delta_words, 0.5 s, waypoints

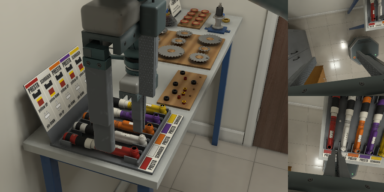R -9 586 794, 0 100 1, 37 -1 93, 5. L -20 290 425, 0 100 0, 38 0 92, 128. Base. Camera 1542, 0 53 85, 100 -1 0

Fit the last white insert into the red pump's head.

R left 13 down 13 near 23 tipaway 0 close 3 L away 1 tipaway 0 B500500500
